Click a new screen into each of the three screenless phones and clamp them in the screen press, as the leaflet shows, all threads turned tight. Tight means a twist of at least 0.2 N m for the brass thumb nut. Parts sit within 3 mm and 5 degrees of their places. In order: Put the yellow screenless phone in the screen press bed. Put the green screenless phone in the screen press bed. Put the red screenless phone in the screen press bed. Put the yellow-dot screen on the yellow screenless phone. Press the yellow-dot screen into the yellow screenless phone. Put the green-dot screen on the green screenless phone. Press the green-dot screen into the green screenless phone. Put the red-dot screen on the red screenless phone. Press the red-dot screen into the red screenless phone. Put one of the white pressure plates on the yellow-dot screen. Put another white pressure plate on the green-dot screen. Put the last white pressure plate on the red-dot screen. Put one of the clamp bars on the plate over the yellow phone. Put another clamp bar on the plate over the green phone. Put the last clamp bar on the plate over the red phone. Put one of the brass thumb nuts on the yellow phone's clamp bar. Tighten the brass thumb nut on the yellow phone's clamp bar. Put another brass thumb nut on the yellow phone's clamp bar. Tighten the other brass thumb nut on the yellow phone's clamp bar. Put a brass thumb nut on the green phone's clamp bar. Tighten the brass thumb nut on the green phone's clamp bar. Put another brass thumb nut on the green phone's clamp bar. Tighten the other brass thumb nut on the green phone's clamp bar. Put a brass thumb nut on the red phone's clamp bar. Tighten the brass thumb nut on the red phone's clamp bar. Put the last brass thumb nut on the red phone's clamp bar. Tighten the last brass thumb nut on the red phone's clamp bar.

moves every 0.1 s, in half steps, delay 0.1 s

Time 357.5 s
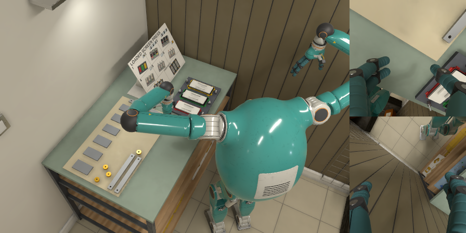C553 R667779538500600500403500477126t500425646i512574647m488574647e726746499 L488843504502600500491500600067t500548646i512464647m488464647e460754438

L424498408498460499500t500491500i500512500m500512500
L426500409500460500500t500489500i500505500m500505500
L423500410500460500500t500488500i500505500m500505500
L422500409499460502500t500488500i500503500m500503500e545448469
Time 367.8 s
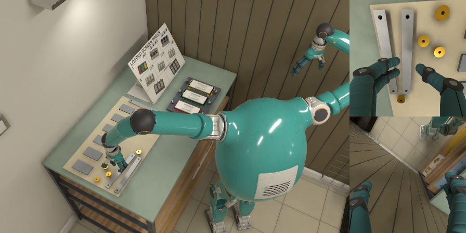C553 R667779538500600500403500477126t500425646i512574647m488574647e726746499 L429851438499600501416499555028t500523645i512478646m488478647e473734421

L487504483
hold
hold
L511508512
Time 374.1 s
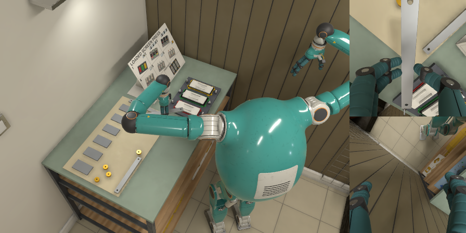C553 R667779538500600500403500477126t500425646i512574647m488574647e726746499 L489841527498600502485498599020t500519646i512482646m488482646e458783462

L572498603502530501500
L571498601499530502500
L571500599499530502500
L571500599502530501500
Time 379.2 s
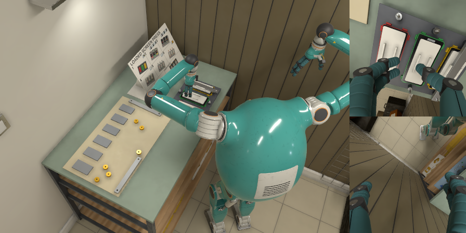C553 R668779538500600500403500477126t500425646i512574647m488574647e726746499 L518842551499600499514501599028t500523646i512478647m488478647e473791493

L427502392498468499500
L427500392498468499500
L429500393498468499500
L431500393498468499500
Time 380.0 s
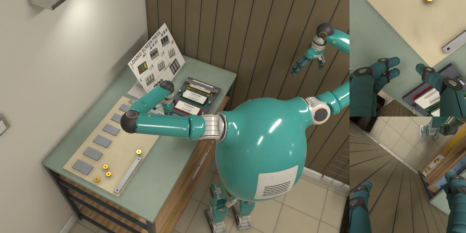C553 R667779538500600500403500477126t500425646i512574647m488574647e726746499 L488842504500600499467501594028t500523646i512478647m488478647e459759440

L429500395498468499500e565344436
L431500395500470500500
L429498395500468500500
L429498395500468500500
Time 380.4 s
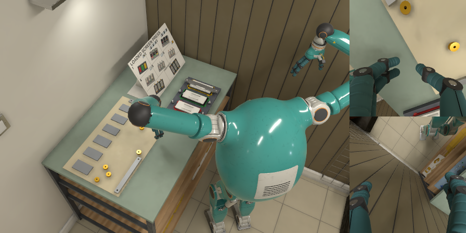C553 R668779538500600500403500477126t500425646i512574647m488574647e726747500 L472842481500600499445501584028t500523646i512478647m488478647e474730429

L428500397500468500500
L430500397500468500500
L431502395500468500500
L432506398500470500500
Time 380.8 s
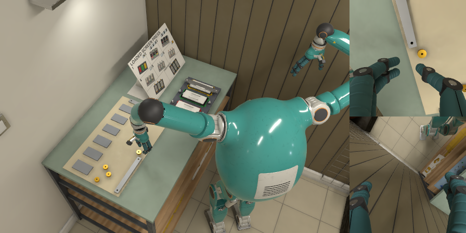C553 R668779538500600500403500477126t500425646i512574647m488574647e726747500 L457842457500600499427501568028t500523646i512478647m488478647e482722423

L431512400498472499500
L436520406498474499500
L447528420500480500500
L457532434500484500500
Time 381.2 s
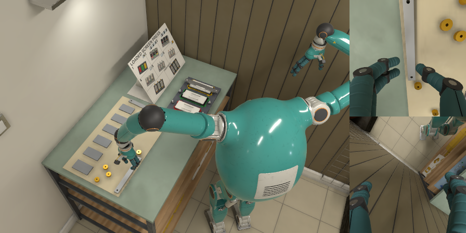C553 R667779538500600500403500477126t500425646i512574647m488574647e726747500 L443846437501600500415501553028t500523646i512478647m488478647e481726418

L468532451499488502500
L478528467499492502500
L487516483
hold
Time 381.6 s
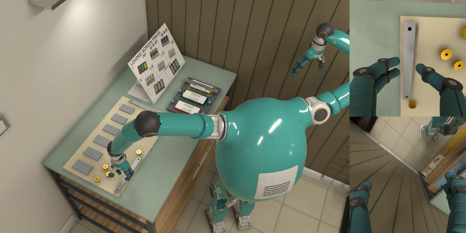C553 R667779538500600500403500477126t500425646i512574647m488574647e726747500 L438852429501600500412501547028t500523646i512478647m488478647e477731417

hold
hold
L509508516
L517516531
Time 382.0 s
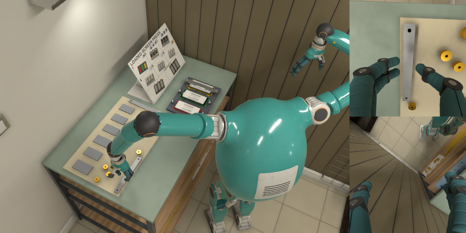C553 R668779538500600500403500477126t500425646i512574647m488574647e726746500 L439852430501600500412501547028t500523646i512478647m488478647e477731417

L519520536499498502500
L520520534
L514526520
L504532506
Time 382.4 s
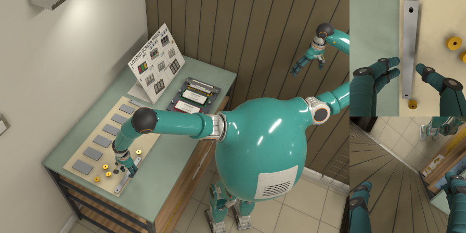C553 R668779538500600500403500477126t500425646i512574647m488574647e726746500 L443857437500600499411500547028t500523646i512478647m488478647e474733422

L499530502
L498522499
L498514499
L500510500
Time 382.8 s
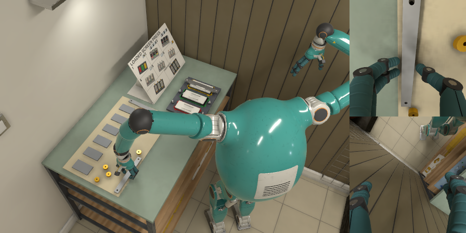C553 R667779538500600500403500477126t500425646i512574647m488574647e726746500 L442862437500600500412500547028t500523646i512478647m488478647e471736424

hold
L503504499t500501500
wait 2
Lt500496500i500504500m500505500
Lt500495500i500505500
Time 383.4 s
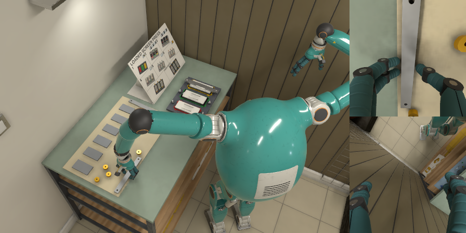C553 R668779538500600500403500477126t500425646i512574647m488574647e726746500 L442862437499600500412499547028t500523645i512478647m488478647e471736424

Li500505500m500501500
Lt500494500i500505500
L501506498t500494500i500501500
L503508499t500494499
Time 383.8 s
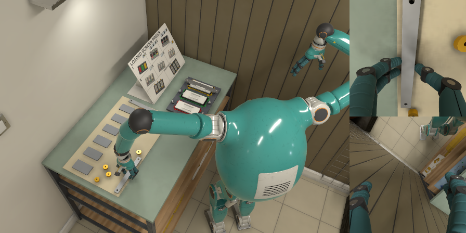C553 R668779538500600500403500477126t500425646i512574647m488574647e726746500 L442862437499600500412499547024t500520646i512482647m488478647e471736424

L503508499t500496498i500504498m500505498
Lt500494497i500508497m500506498
Lt500493497m500506498
hold
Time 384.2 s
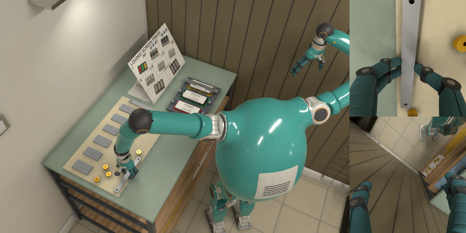C553 R668779538500600500403500477126t500425646i512574647m488574647e726746500 L442862437499600500412499547020t500520645i512483646m488482646e471736424

hold
L505504498
L505502498
L503498497
L503496499
L500490500
L500482500
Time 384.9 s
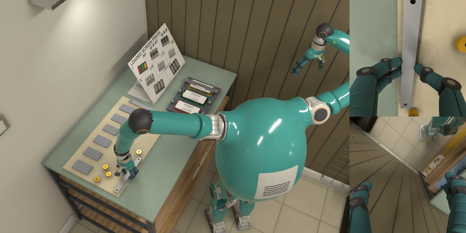C553 R667779538500600500403500477126t500425646i512574647m488574647e726747500 L442862437500600500412500547020t500520645i512483646m488482646e472736423

L500464500
L501442503500502500500
L509422516500506500500
L523418538500510500500
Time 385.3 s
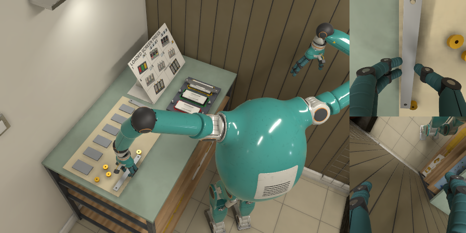C553 R667779538500600500403500477126t500425646i512574647m488574647e726746500 L443852437500600499412500548020t500520645i512483646m488482646e478728421

L542446568500520500500
L557480592498532499500e505484523
L564496603498538499500
L566500603500538500500
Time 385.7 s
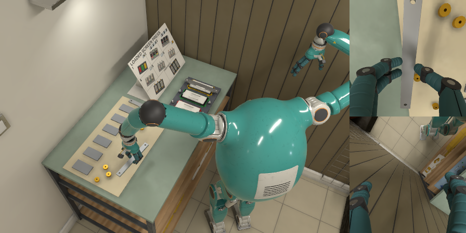C553 R668779538500600500403500477126t500425646i512574647m488574647e726746500 L453843454499600499422500563020t500520645i512483646m488482646e481722425

L568500604503536499500
L567498606503538499500
L564498607500538500500
L564500607500538500500
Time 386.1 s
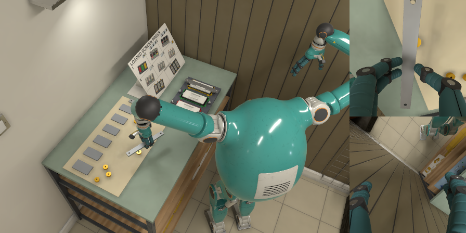C553 R668779538500600500403500477126t500425646i512574647m488574647e726746500 L467843477499600499443500582020t500520645i512483646m488482646e474728432

L564500607503538499500
L564498607503538499500
L561498604503536499500e433666540
Re500500500 L558498601502534501500e454670566
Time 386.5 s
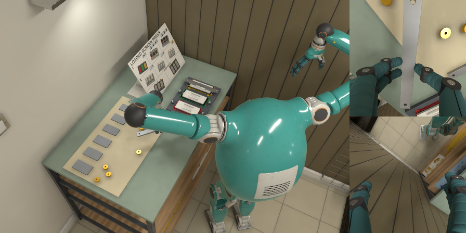C553 R668779538500600500403500477126t500425646i512574647m488574647e726746500 L481843501500600500469500595020t500520645i512483646m488482646e460756438

L562498602502536501500e479650596
L567498606500538500500e500620616
L569500607500538500500e519588627
L569500607500538500500
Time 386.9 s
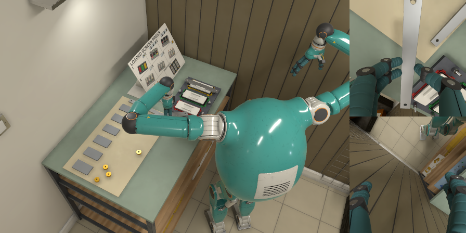C553 R667779538500600500403500477126t500425646i512574647m488574647e726746499 L495843523500600500496500600020t500520645i512483646m488482646e459783462

L567500606500538500500
L567502606503538499500
L564504601503536499500
L561506598502532501500
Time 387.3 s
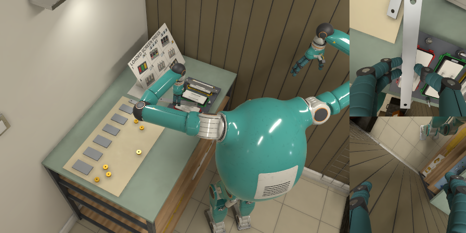C553 R667779538500600500403500477126t500425646i512574647m488574647e726746499 L509843547500600500524500597020t500520645i512483646m488482646e470792488

L554510587502526501500
L546514573502520501500
L536516555501516498500
L526516541501512498500
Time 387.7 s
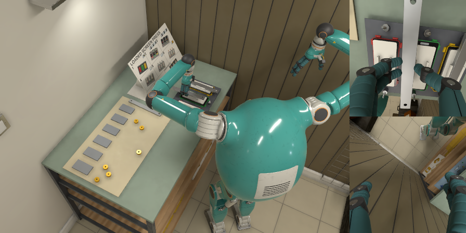C553 R668779538500600500403500477126t500425646i512574647m488574647e726746499 L520846565500600499542501591020t500520645i512483646m488482646e482794503

L515510524502506501500
L506504508502502501500
hold
hold
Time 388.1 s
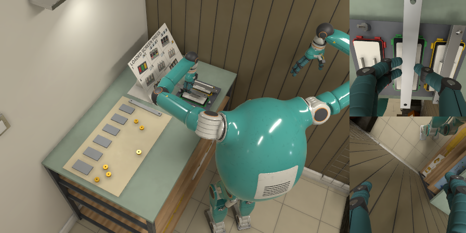C553 R668779538500600500403500477126t500425646i512574647m488574647e726746499 L523848569500600500546500589020t500520645i512483646m488482646e485795505

L513502492
L529506485503498499500
L534508480
L531506483502498501500
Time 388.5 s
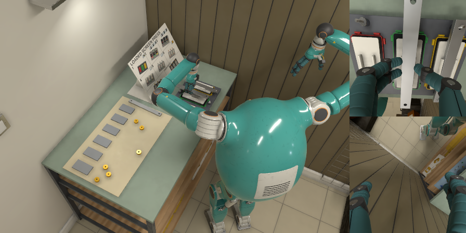C553 R667779538500600500403500477126t500425646i512574647m488574647e726746499 L527849567501600501545499589020t500520645i512483646m488482646e485796505

L520514490
L508522496
L500524500
L500518500
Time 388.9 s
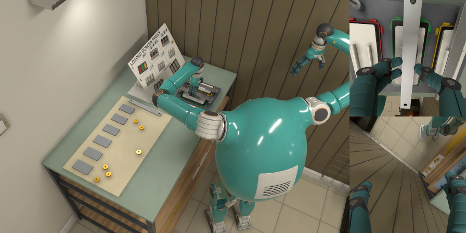C553 R668779538500600500403500477126t500425646i512574647m488574647e726746499 L531852565500600501545499590020t500520645i512483646m488482646e486799505

L500510500
L500502500
hold
hold
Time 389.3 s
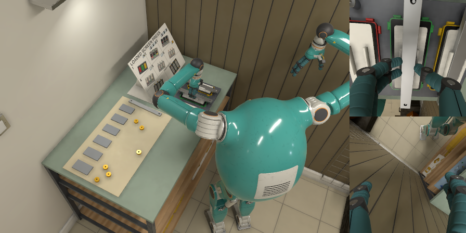C553 R667779538500600500403500477126t500425646i512574647m488574647e726746499 L531854565500600501545499589020t500520645i512483646m488482646e486799505

Lt500496499i500503499m500502499
Lt500501500i500501500m500501500
Lt500502500i500498500m500498500
Lt500503500i500497500m500497500
L500500500t500503500i500495500m500496500
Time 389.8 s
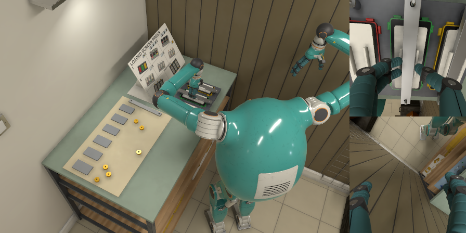C553 R668779538500600500403500477126t500425646i512574647m488574647e726746499 L531854565500600501545499589024t500522645i512481646m488481646e486799505

Li500495500m500496500
Lt500502500
hold
hold
Lm500499501
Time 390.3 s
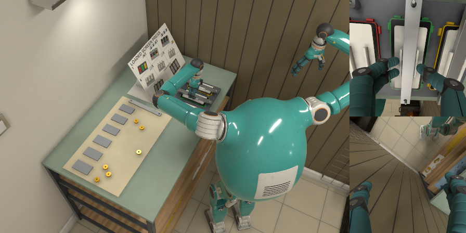C553 R667779538500600500403500477126t500425646i512574647m488574647e726746499 L531854565500600501545499589031t500525646i512477646m488476647e486799505

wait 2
L500476500t500498500i500501500m500502500
L494450498t500494498i500504499m500505498
L470440489t500497499i500502500m500503499
L440450479500502500500t500501500m500500501
